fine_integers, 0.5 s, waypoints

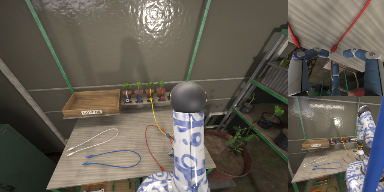R 325 -115 52, -13 -10 -99, 7 -99 9, 39, tips 0 -28 132, 24 14 133, -24 14 133. Base. Camera 24 142 795, 78 -8 -62, -10 -99 0
32508,-11473,5165,30412,1022,-2098,3936,0,-2764,13242,2388,1385,13272,-2402,1400,13276,0,0,0

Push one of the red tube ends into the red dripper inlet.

33603,-11771,418,30413,1021,-2089,2212,0,-2023,13247,1501,913,13275,-1514,928,13279,0,-29,0
